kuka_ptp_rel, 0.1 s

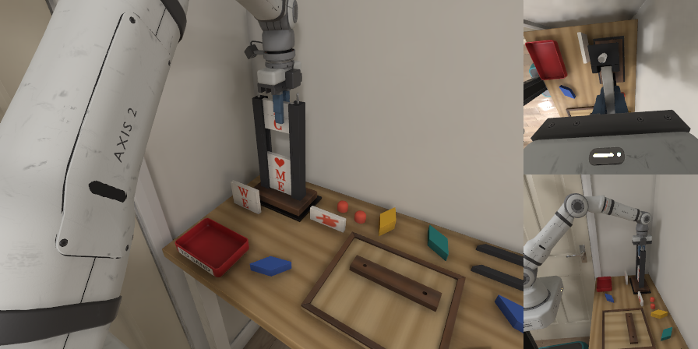R joints -14 42 69 0 69 -70, 696 161 256, 0 0 -100, 99 -10 0, 11. Torso joints 536. Base. Camera 113 -180 526, 68 49 -54, 54 -84 -8

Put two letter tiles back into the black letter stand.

PTP_REL {A1 -0.04, A2 0.84, A3 1.12, A4 0.01, A5 -1.98, A6 0.02}
GRIP(0.2)
